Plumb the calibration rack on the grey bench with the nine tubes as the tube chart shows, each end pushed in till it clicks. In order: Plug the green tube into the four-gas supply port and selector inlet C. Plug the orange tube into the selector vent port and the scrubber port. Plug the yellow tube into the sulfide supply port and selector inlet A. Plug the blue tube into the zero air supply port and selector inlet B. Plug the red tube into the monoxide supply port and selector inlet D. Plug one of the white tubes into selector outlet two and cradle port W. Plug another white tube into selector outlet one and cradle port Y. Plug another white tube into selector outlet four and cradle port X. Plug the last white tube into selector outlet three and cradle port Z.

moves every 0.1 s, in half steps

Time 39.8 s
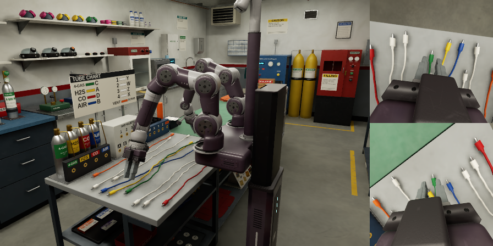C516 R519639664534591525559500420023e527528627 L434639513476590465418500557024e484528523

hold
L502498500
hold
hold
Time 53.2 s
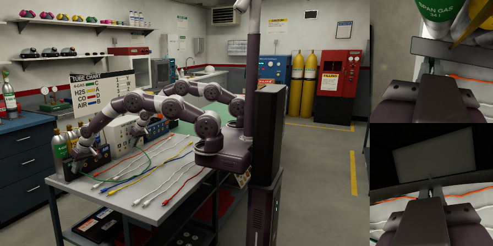C516 R417647629457589515550510586015e496553609 L364642541457590508550516585015e448554525

hold
L504498499
R506496499 L504496499
R513484495501500504500 L511484496
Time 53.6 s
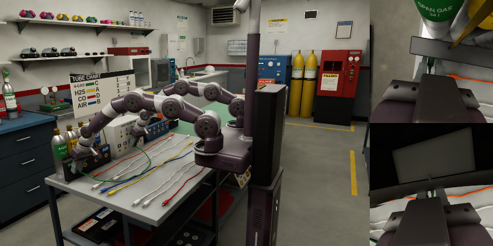C516 R417647629457589515551510586023e496553609 L364642541457590508550516585023e448554525

R523470493503502504500 L523472493500496500500
R542462498500510498500 L539464490501488496500
R560464507497518493500 L551464488504478491500
R574474524493530487500 L553472490506468487500
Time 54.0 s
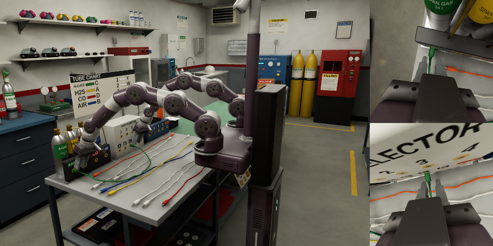C516 R425640629459589517556510582023e501543607 L371636539459591506543513589023e452545524

R583486541493542483500 L551480490507460484500
R588494554492548481500 L550490494509452484500
R588496565493552483500 L547496499510446486500
R582498578496554489500 L538498507508444490500
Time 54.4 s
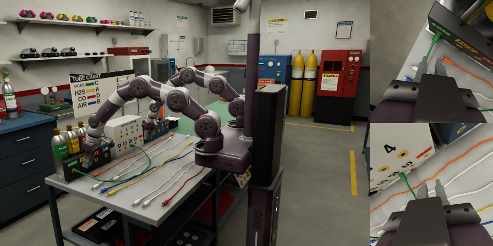C516 R440638637474594522577507563023e506537611 L380634538467594501517505598023e455539525

R575500592498556492500 L527500515507444497500
R569502605502558498500 L518506521506444501500
R562504612506560501500 L511510526505442507500
R558504619509560504500 L506510529504442509500
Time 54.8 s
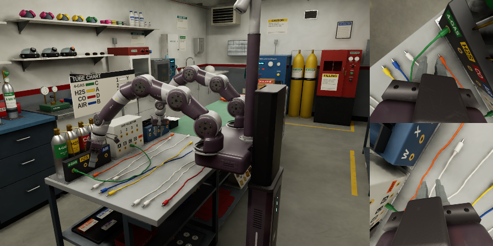C516 R454638656487595529596505528023e509537620 L384635541470595494476499597023e457539530

R554506622510558508500 L500510533502444512500
R553506624512556510500 L498512531501448514500
R550506623512556508500 L497512529501452514500
R547508617512554508500 L499514525500458512500
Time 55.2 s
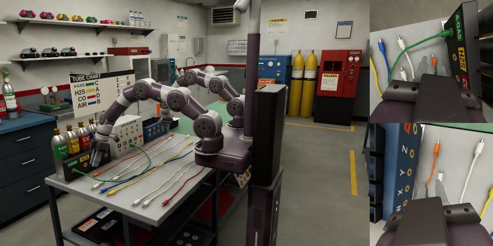C516 R465640682496592539599510487023e512543631 L384638547466592482441494580023e457545538

R543512606512550508500 L498514521502462510500
R535514577507538507500 L498516519502464510500
R524516548505524503500 L497518517502468508500
R517518533504518501500 L500522510499474506500
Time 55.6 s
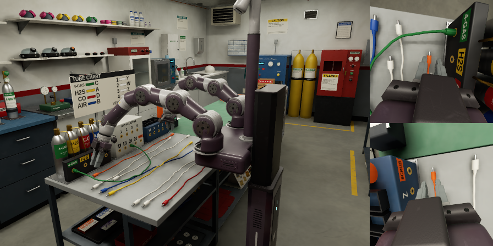C516 R472643702505590543589515457023e513551640 L383642553466590473420488558023e456552543

R513522526502516500500 L501524504500480502500
R511514514 L500516502500488502500
R505504505
R502498500502500502500
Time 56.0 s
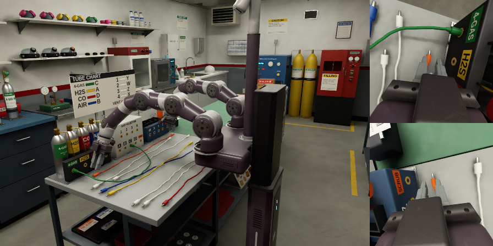C516 R474647706509590543586515451023e513556642 L383645554468590469414487550023e455557545

R502498498
hold
R502498498
hold
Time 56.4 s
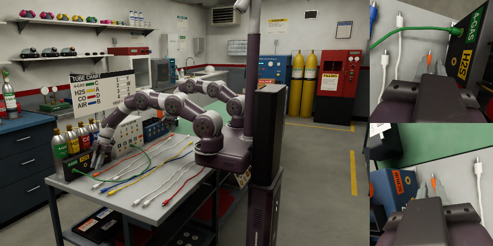C516 R474647705508589544585516451023e513556642 L383645554468590469415487550023e455557545

L502498498
L501498496
hold
hold
hold
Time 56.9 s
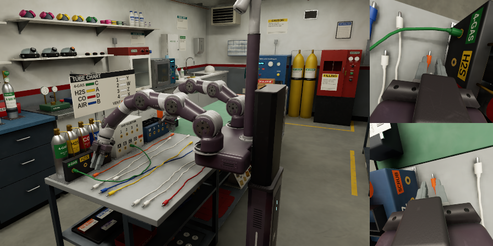C516 R474647705508589544585516451023e513556642 L383645553468590470415487550023e454557545

R503512495498500498500 L506512497
R503528493497500496500 L509526496
R501534496 L506532497
R500528500 L502530500
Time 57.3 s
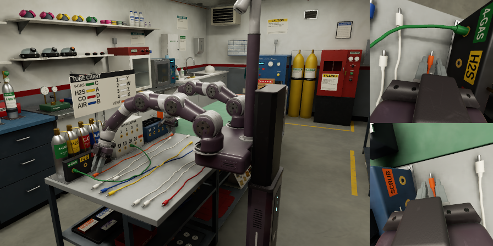C516 R474651705510590543586514450023e512560642 L384649553468590469415487550023e454560545

R500518500 L500520500
R500512498 L500512500
R500506498 L502506500
R502504500 L502504498
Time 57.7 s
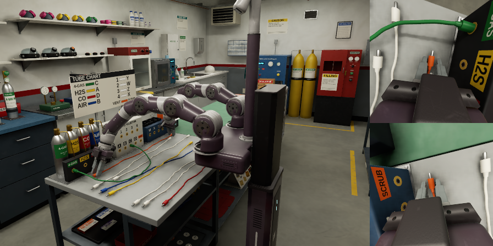C516 R474655705510590543586514450023e511563643 L383653553468590469415487550023e453563545

R502502500 L502502498
hold
hold
R502502500500500500477 L502502498500500500477
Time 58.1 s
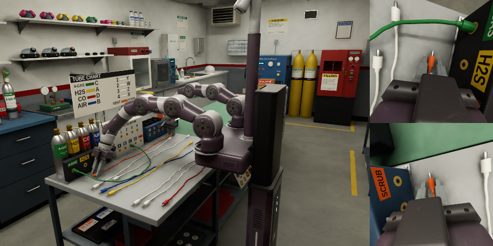C516 R474655705510590543586514450023e511563643 L383653553468590470415487550023e453563545

hold
hold
hold
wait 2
R502494498 L519494490499500494500
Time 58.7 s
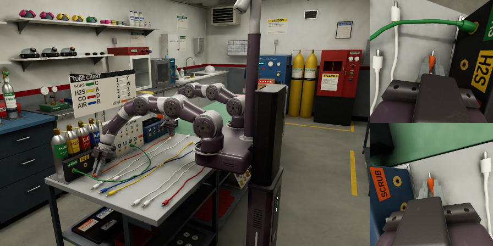C516 R474655705510590543586514450015e511564643 L383654553468590470415487550015e453563545

R502488498 L537488481496500489500
R503480493500498500500 L552476474495502485500
R506472487499496496500 L560466474495504483500
R513448473496488491500 L551446488495512487500
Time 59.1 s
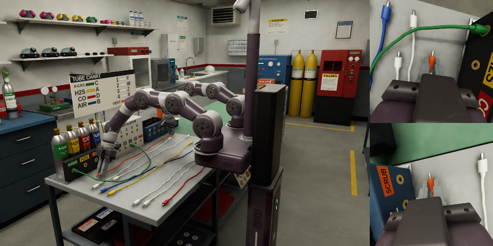C516 R474652704510590543587513452015e512560642 L393650549476591467415496552015e456554544

R523432461493478483500 L536432509497520493500
R526436464492466481500 L527438525499522496500
R524456479492458481500 L528456541504524497500
R519474492491458485500 L541472574507536497500
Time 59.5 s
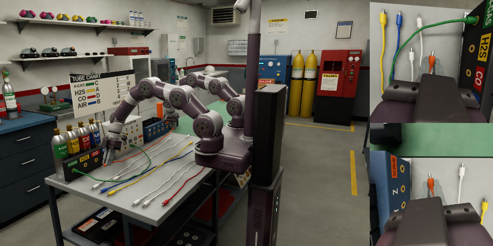C516 R478640698511590541596501473015e515546638 L399638554474592471424499565015e462542544

R515484501493458487500 L555482604513548495500
R513488506496460489500 L563490616515552495500
R513490506496460491500 L566496622517552495500
R513492506494458491500 L569500625517552495500
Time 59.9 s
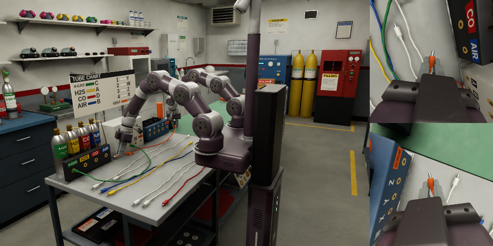C516 R481638699506591540600492503015e518542638 L411636578469595490452494587015e471536551

R512496508494456491500 L569502623517552495500
R510496510494454491500 L571502625519554494500
R509496513497454493500 L571502623519554494500
R509498513497454493500 L571500623519554494500
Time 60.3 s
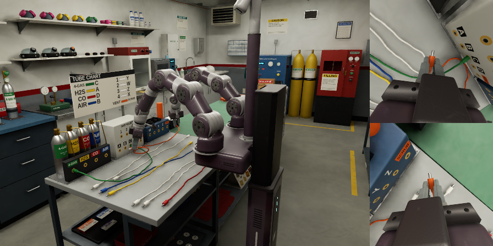C516 R483637701500593538594487532015e522540641 L424637600472596509483486597015e478536558

R504500511499456494500 L571500623517554495500
R500502512499462496500 L564500618518550497500
R498502511501466496500 L551504608518546499500
R496502511502468498500 L531508586515536501500
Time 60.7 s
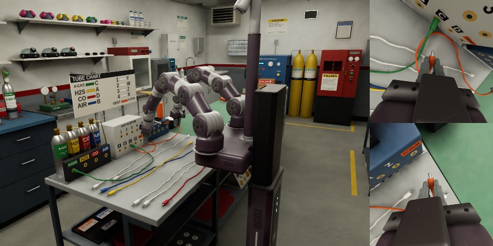C516 R483638704492593535578484561015e524540643 L439637629482594530523474594015e482541566

R494504509502470500500 L512510561511526504500
R490506512502472502500 L499510545509518506500
R485508515504472501500 L492510534507514507500
R479512518507472505500 L484514532508514509500
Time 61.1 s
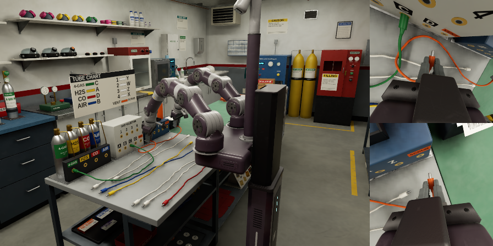C516 R481640707484593534563483576015e525542646 L439640640484591538538470588015e481548570

R474514521508474509500 L478516533508512511500
R471516520508478509500 L475516529508510511500
R473514517508482509500 L478514525506510511500
R485506509505490507500 L486508513
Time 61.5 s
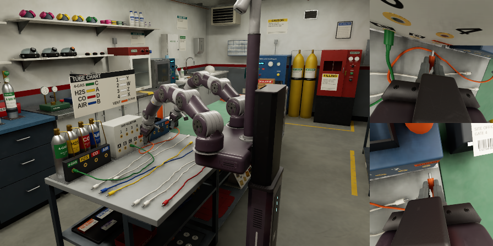C516 R475644712474590535551482584015e524548649 L435644646481588543547470583015e479556573

R496498501
hold
hold
hold
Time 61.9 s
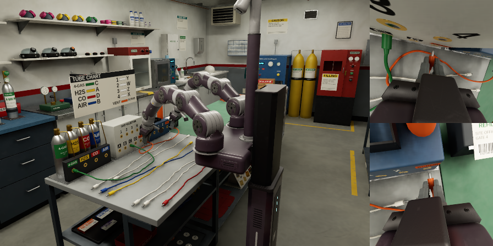C516 R474644712472589536550482585015e524548649 L434644647480588544548470582015e479557573

hold
R499498496
R497498494
hold
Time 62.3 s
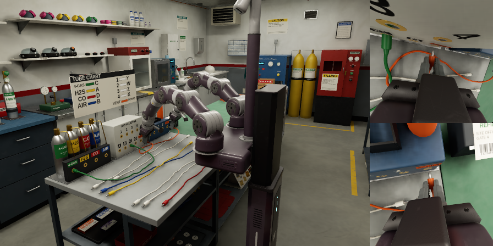C516 R474644712472589536550482585015e524548649 L434644647480588544548470582015e479557573

hold
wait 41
R500496498 L498496500
R496494499 L494496503
R494494499 L493496505
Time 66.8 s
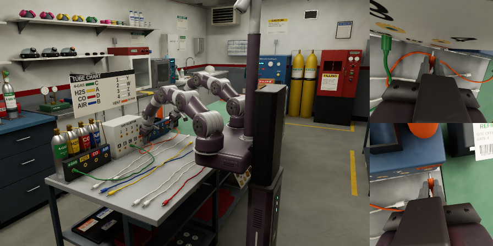C516 R473644712472589536550482585015e524548649 L433644648480588544548470582015e479557573

R492496500 L493498505502500502500
R492496500 L493498503
R492496502 L492498502
R494498501 L492498502
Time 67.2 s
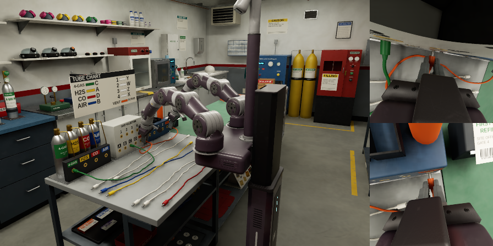C516 R471644713472589536550482585015e523549649 L432644649480587544548469582015e478559573

R492498502 L493498503
R493496503 L493496503
R491496504 L491496504
R487496505 L487496507
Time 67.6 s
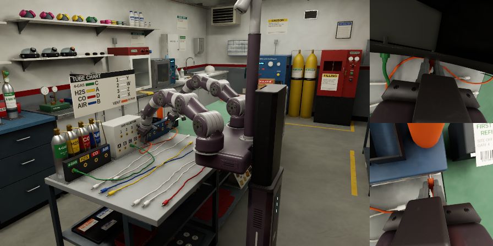C516 R470644714472589535550482585015e522551650 L431644649480588544548470582015e477562574

R485498507 L485496507
R485498507 L485496507
R483498507 L483496509
R481498508 L480496512
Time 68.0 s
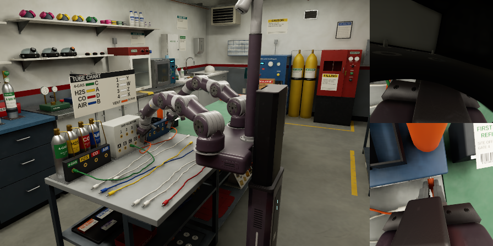C516 R469644714473590535550482585015e521554650 L429644650481588543548470582015e476565574

R480498510 L478498512
R478498510 L478498512
R481496508 L480496512
R481496508503498504500
